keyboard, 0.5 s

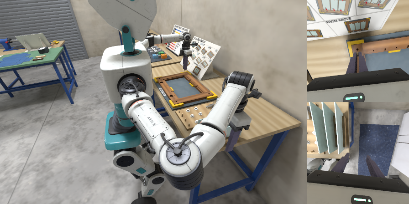R 241 494 403, 0 100 0, 17 0 -99, 68. L 238 559 1271, 0 100 -1, 28 -1 -96, 8. Base. Camera 629, -4 58 81, 100 7 0

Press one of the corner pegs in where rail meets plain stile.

L> f9 w1 x8
